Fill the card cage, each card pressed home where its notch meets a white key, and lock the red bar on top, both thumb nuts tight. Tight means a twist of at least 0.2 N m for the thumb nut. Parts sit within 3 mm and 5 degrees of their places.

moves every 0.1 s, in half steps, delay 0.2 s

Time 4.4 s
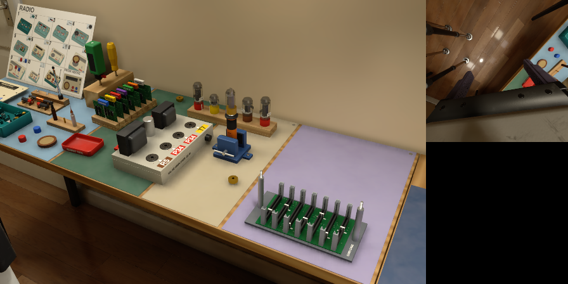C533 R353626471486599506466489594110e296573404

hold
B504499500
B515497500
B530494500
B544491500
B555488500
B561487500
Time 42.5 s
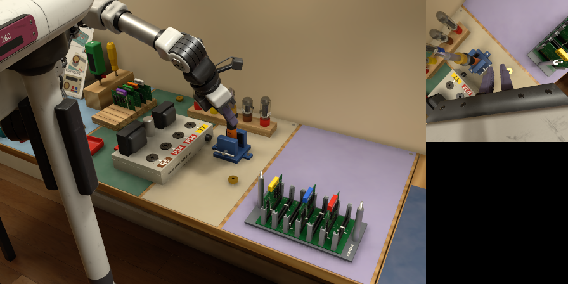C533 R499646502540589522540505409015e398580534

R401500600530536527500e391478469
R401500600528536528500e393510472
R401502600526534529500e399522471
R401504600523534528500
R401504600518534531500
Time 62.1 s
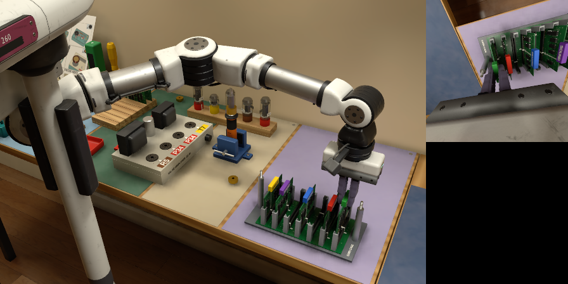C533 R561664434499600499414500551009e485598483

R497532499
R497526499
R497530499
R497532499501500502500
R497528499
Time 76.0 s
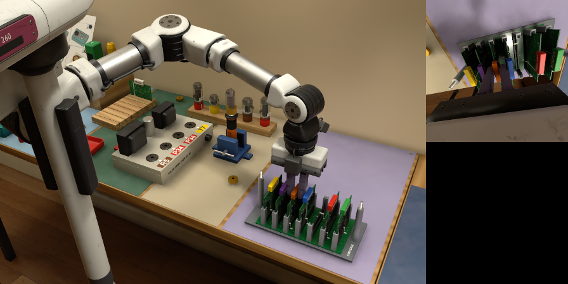C533 R537667448499600498587500450015e469591507

R459428552502510492500
R436448584504516484500
R423468601506520475500
R420482605512522470500
R419488606517522467500
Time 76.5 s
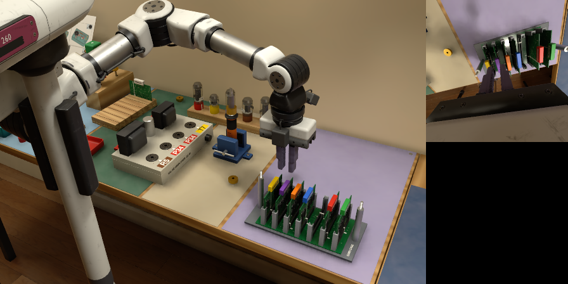C533 R529651460508600500582494443015e451582520

R419492606524524470500e344484555
R418490609529526474500e344488539
R419490611532528483500
R416492610534530494500
R414494611534532506500e369514506
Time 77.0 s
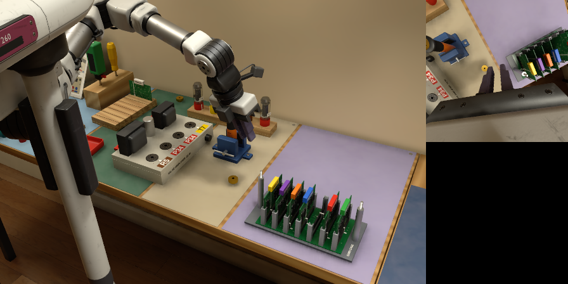C533 R509648487536592513565486425015e412578533

R413496612533534513500e375518497
R414498614531536521500e384502485
R414496614531538526500
R415498613530538527500e406490470
R416500614528538528500e411518476
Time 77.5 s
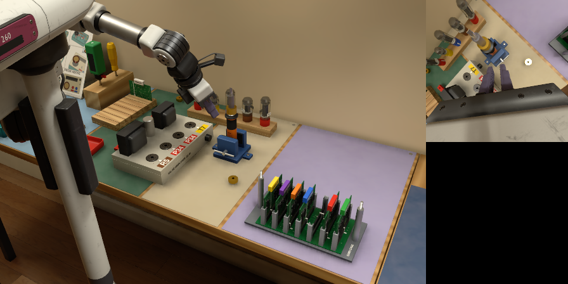C533 R488646515536589528539513409015e381578530

R416502614526538529500e419518473
R419502615524538530500e431502469
R419502615520536530500
R421504614514534531500
R421506614503532533500
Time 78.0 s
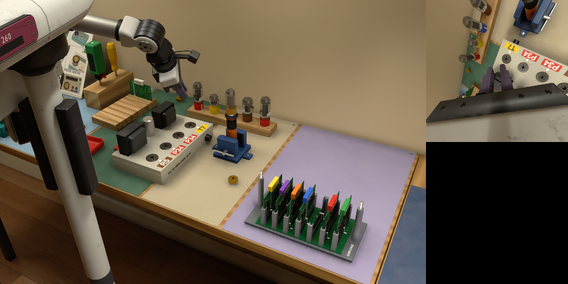C533 R467646544526588539502540408015e361579523

R423508613494532534500
R423510610483530533500
R424510607473528530500
R424510607469524525500
R424510607466522520500
